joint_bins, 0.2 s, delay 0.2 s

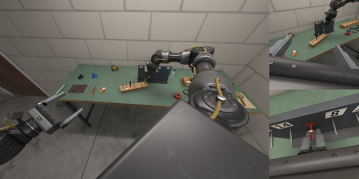R joints 81 70 -97 95 -59 -40 -28, 551 -618 111, 45 -45 -78, -71 -71 0, 11. L joints 34 23 -19 129 -62 -12 -125, 470 17 304, 29 -95 -12, -92 -25 -29, 110. Torso joints 767. Camera 110 -52 642, 51 -44 -74, -65 -76 0

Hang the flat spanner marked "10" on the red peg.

128 128 128 128 128 128 128 75 128 128 128 128 128 128 128 255 128
